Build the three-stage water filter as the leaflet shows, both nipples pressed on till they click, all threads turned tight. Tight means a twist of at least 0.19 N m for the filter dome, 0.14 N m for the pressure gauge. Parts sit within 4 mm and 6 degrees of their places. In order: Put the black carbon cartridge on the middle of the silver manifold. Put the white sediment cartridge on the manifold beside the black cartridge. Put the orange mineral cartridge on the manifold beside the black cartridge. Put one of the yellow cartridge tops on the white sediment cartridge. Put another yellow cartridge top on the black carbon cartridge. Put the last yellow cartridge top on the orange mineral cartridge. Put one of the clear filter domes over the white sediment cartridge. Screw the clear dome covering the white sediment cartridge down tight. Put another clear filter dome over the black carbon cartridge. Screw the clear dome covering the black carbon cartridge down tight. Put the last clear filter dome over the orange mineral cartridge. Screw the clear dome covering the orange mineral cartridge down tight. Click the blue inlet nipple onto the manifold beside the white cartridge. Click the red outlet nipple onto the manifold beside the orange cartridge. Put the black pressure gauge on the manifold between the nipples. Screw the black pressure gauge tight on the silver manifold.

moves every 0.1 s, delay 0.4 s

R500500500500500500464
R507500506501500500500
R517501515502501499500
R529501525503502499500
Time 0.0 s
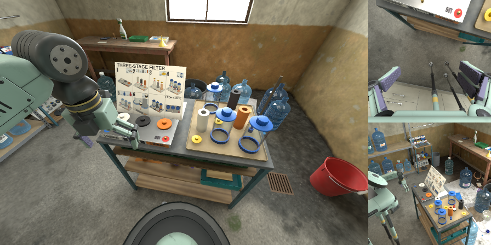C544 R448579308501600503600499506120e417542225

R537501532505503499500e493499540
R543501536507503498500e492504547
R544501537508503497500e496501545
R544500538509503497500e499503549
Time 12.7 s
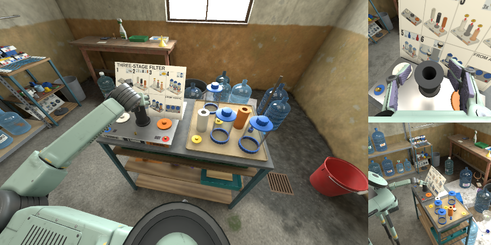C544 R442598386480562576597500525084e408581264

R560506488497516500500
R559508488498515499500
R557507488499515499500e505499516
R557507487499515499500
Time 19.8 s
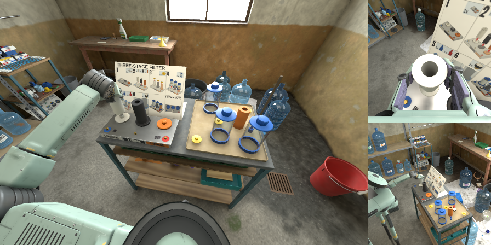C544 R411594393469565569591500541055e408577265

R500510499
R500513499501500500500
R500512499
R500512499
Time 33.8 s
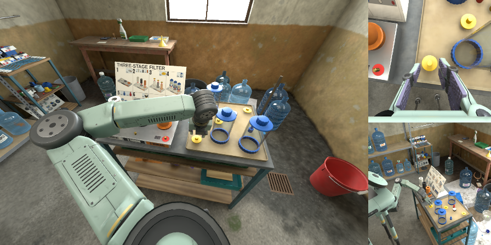C544 R515616352502593537600500494042e428561303

R500524508500501499500
R500528509
R500522507501500500500
R500512503
hold
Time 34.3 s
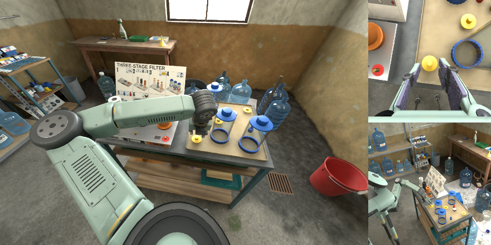C544 R515617353502593537600500494042e428562303

R500500500
R500500500500500500471
hold
hold
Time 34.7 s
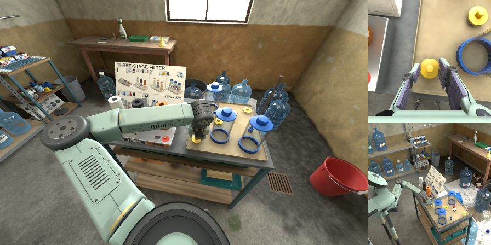C544 R515626356503593538600500494042e428567305

hold
hold
hold
R500500500500500500494
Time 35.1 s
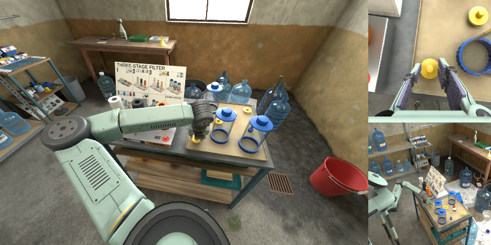C544 R515626356503592538600500494039e428567305

hold
hold
hold
hold
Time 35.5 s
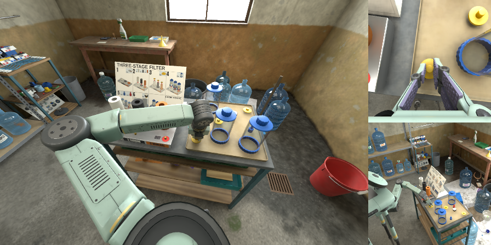C544 R515626356503593538600500494016e428567305

R500486500
R499470500500498500500e501489499
R496454500500496500500
R491449500499495500500
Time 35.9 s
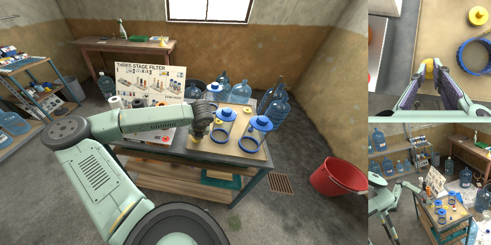C544 R515626356503592538600500494016e428567305

R482446501499495500500
R474451501499494500500
R463459501500494500500
R454468501500494500500
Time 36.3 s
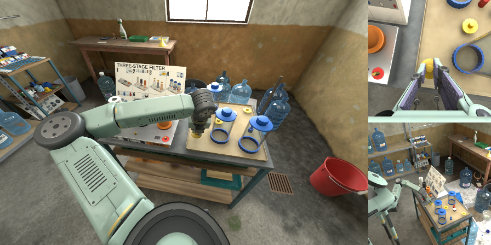C544 R514613356502592538600500497016e428563304

R447478501500494500500
R444485502499494500500
R443488505499494500500e483509468
R443489507500494501500e486508471
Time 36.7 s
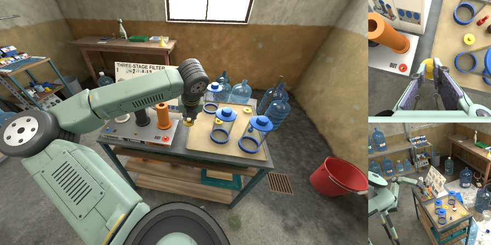C544 R505596356499593537600499504016e424555296

R443489510500493501500e489506475
R445488513500493501500
R446488516500494501500
R445488518500494501500
